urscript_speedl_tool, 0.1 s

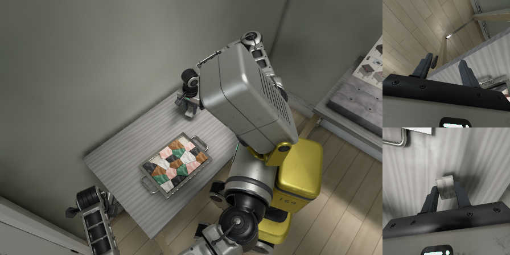R -2 898 737, 0 100 0, -92 0 40, 35. L -285 884 227, 1 100 0, 3 0 100, 59. Base. Camera 1766, 0 82 58, 100 0 0

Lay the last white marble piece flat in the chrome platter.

speedl(in_tool([0.264, 0.005, -0.002, -0.05, -0.05, -1.86]), a=5) # right
rq_move(196) # right
speedl(in_tool([0.000, 0.000, 0.000, 0.00, 0.00, 0.00]), a=5) # left
rq_move(119) # left
set_base([0.000, 0.000, 0.00])
